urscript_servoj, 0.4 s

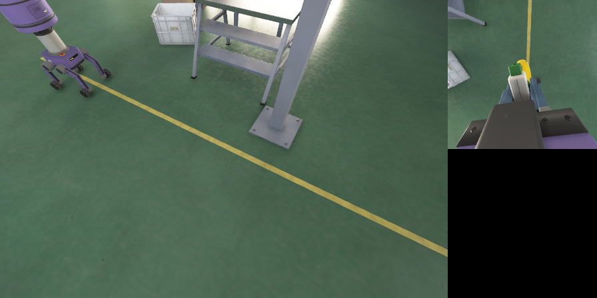R joints -3 12 2 10 -3 31 0, 640 0 1142, 17 0 -99, 0 -100 0, 32. Torso joints 6. Base. Camera 2259 -1216 1442, -20 50 -85, 94 33 -3
servoj([-0.0473, 0.2135, 0.0275, 0.1761, -0.0493, 0.5401, 0.0043])
rq_move(167)
set_torso([0.006])
set_base([0.000, 0.000, 0.0000])

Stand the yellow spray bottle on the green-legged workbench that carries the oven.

servoj([-0.0464, 0.2135, 0.0286, 0.1748, -0.0496, 0.5416, 0.0019])
rq_move(255)
set_base([0.016, -0.012, -0.0030])
